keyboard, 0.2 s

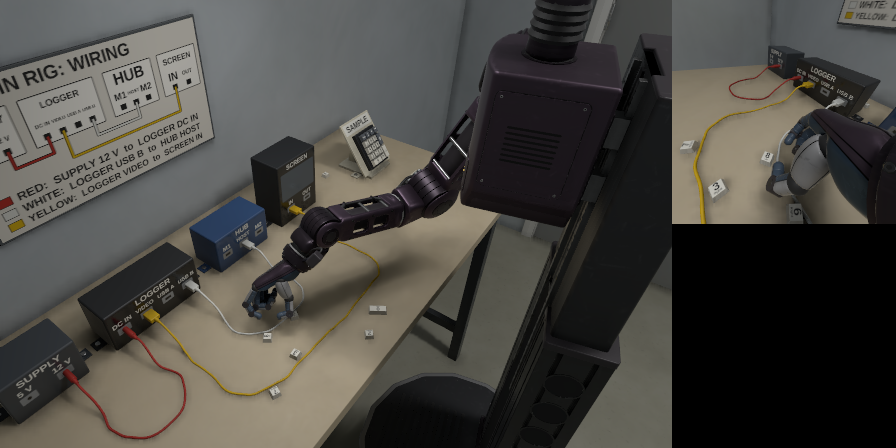R -124 698 576, -1 84 -54, -100 1 2, 16, tips 14 19 90, 14 59 92, 5 36 62, -8 34 55, -18 33 50. Base. Camera 730, 0 63 78, 100 0 0

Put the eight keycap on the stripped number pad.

> s1
